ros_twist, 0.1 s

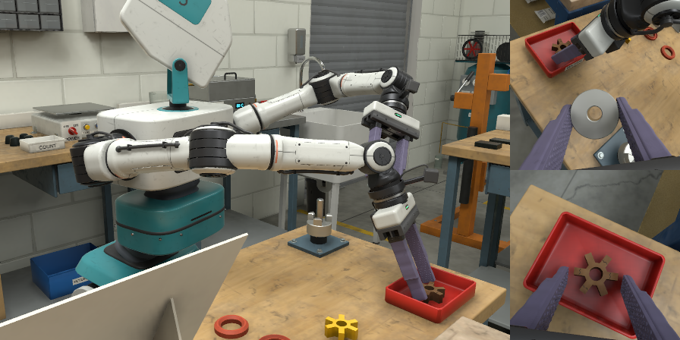R 694 -23 26, 42 3 -91, 7 -100 0, 70. L 554 127 180, 16 -64 -75, -66 -63 40, 57. Base. Camera 895 -916 473, -53 81 -25, 84 55 1

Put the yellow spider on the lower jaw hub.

right_twist: {linear: {x: -0.023, y: 0.000, z: 0.145}, angular: {x: 0.00, y: 0.00, z: -0.09}}
right_gripper: {position: 0.070}
left_twist: {linear: {x: 0.000, y: 0.000, z: 0.000}, angular: {x: 0.00, y: 0.00, z: 0.00}}
left_gripper: {position: 0.047}
cmd_vel: {linear: {x: 0.000, y: 0.000}, angular: {z: 0.00}}
